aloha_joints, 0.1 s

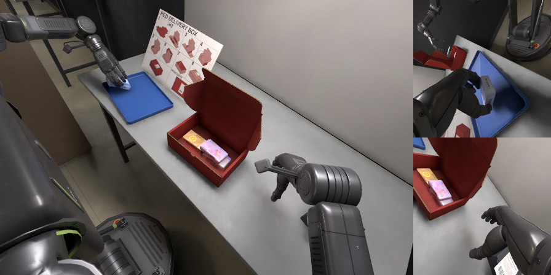R joints 75 70 -65 110 81 -64 10, 474 -291 164, 0 0 -100, 87 49 -1, 84, tips 15 -3 124, 21 96 125, 4 96 125, -12 96 121, -28 97 106. L joints 88 80 -102 71 138 -77 -133, 413 493 62, 36 -10 -93, 27 96 0, 48, tips 15 -15 124, 21 -79 126, 4 -79 125, -12 -73 122, -27 -75 109. Torso joints 298. Base. Camera 130 -290 635, 50 38 -78, 71 -70 11
[1.534, 1.388, -1.779, 1.238, 2.409, -1.350, -2.321, 0.50, 0.015, -0.015, 0.124, 0.021, -0.079, 0.126, 0.004, -0.079, 0.125, -0.012, -0.073, 0.122, -0.027, -0.075, 0.109, 1.305, 1.227, -1.138, 1.925, 1.418, -1.112, 0.181, 0.88, 0.015, -0.003, 0.124, 0.021, 0.096, 0.125, 0.004, 0.096, 0.125, -0.012, 0.096, 0.121, -0.028, 0.097, 0.106, 0.298, 0.000, 0.000, 0.000]

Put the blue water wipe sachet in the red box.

[1.575, 1.407, -1.749, 1.313, 2.373, -1.358, -2.231, 0.49, 0.015, -0.016, 0.124, 0.021, -0.078, 0.125, 0.004, -0.079, 0.125, -0.013, -0.073, 0.122, -0.027, -0.076, 0.109, 1.305, 1.227, -1.138, 1.925, 1.418, -1.112, 0.181, 0.87, 0.015, -0.002, 0.124, 0.021, 0.097, 0.125, 0.004, 0.095, 0.125, -0.012, 0.097, 0.121, -0.028, 0.097, 0.106, 0.298, 0.000, 0.000, 0.000]
